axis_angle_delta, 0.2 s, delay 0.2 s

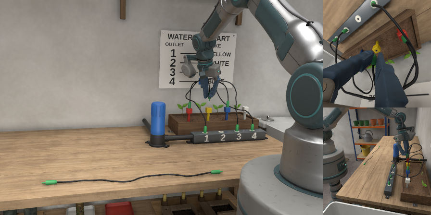R 768 -68 187, 24 -23 -94, 76 65 4, 11. Base. Camera -401 451 405, 94 -25 -22, -25 -97 3

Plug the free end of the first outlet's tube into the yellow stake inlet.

position: 0.3 0.0 -1.2; gripper: 0.0
base: 0.0 0.0 0.0
